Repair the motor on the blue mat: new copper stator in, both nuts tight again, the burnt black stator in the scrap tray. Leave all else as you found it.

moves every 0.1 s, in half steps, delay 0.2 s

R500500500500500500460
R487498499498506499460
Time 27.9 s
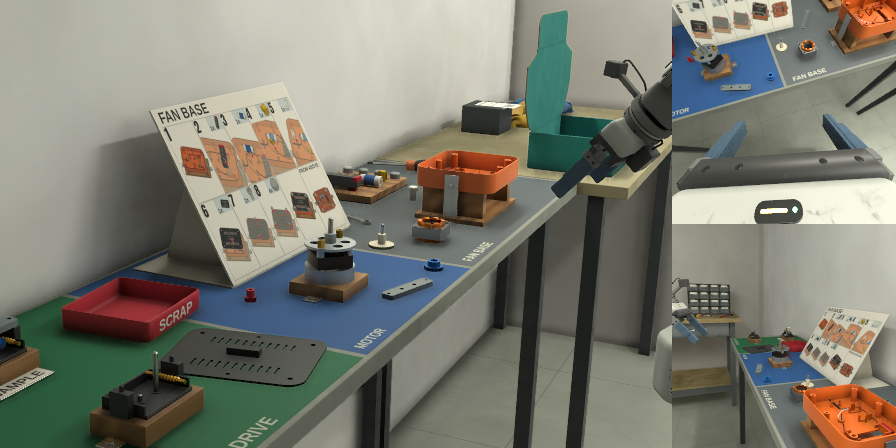C515 R590582616448573544563498578110e694493625

R467496497496514500460
R454496497491524500461
R456496496487532499500
R461496496486534501500
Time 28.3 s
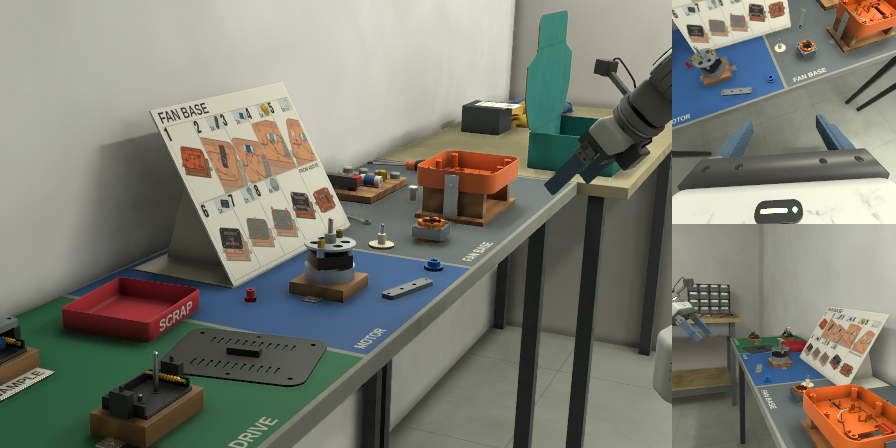C515 R584582616453575546570500572082e687491620

R464496495485534503500
R465496496485536503500
R465496496483536502500
R464496495485536503500
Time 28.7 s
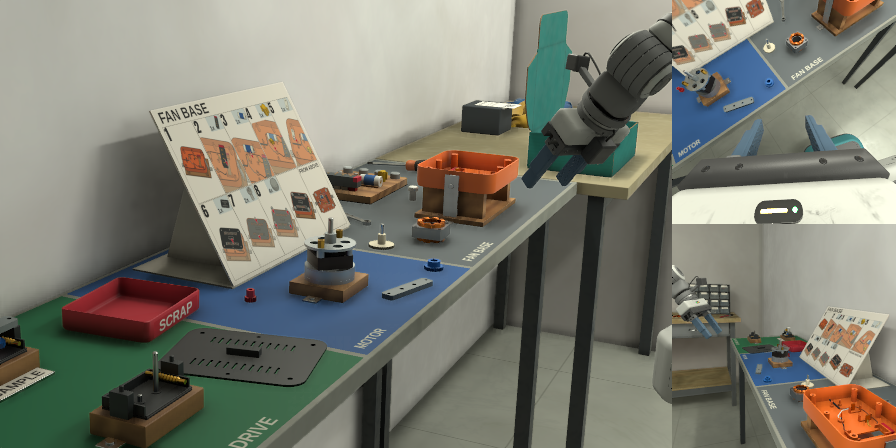C515 R576581615464580548586508551061e675489615

R465496496485534503500
R465496494484534505500
R464496495484536505500
R464496495485536503500
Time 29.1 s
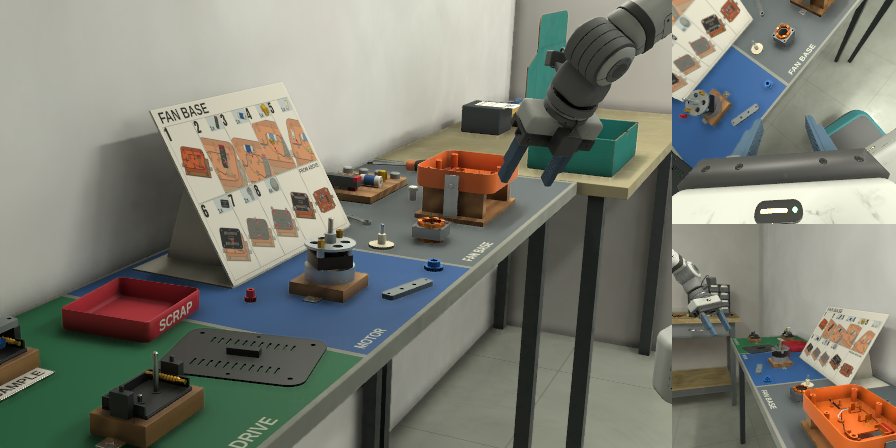C515 R569580614475585546596515526061e664489611

R464496495485536503500
R465496494484534505500
R463496493484534505500
R463496493484534505500
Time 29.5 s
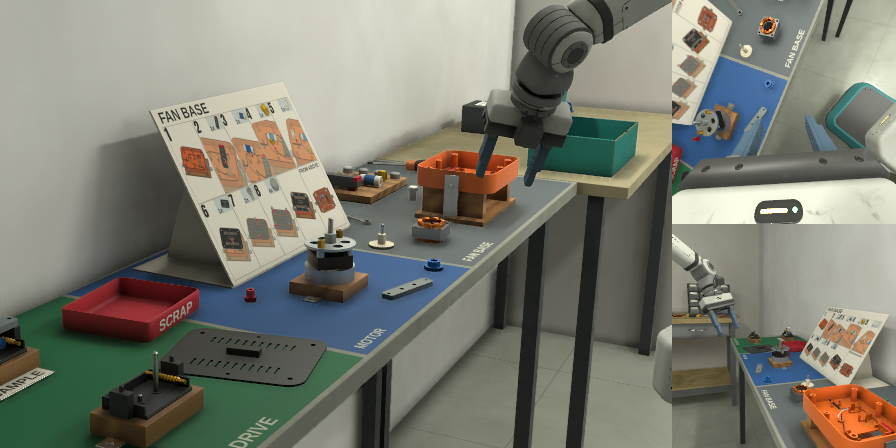C515 R561579613484590541598518498061e654491609

R461496492485536503500
R460496493485536503500
R460496493483534502500
R461496492482534504500
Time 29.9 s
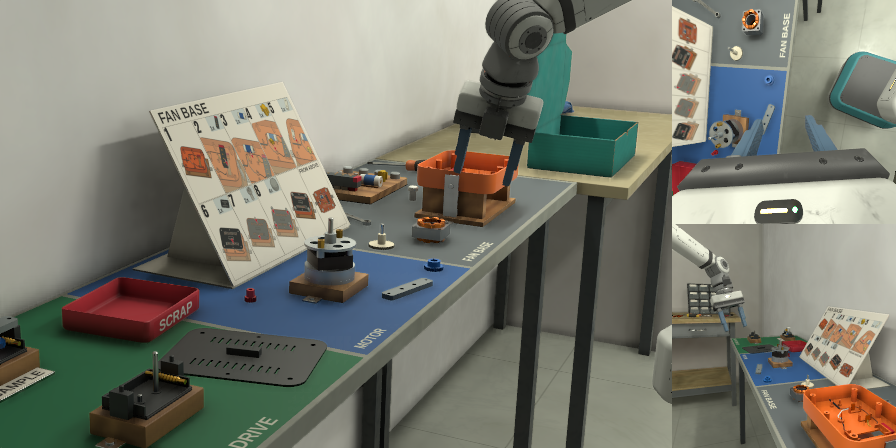C515 R553578611492594534594519471061e644493608

R461496492482534504500
R459496491483534502500
R458496492483534502500
R457494491481534501500
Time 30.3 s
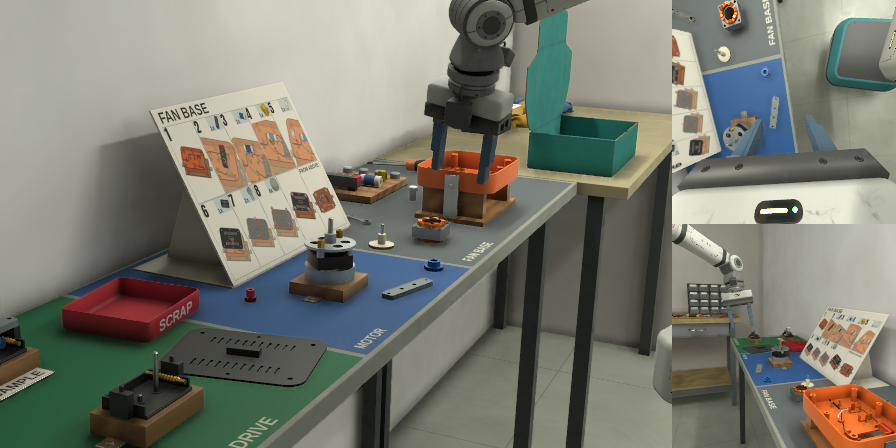C515 R544578610497597523583515446061e635495608

R457494491481534501500
R455494490481534501500
R453494489481534501500
R450494490484528500500
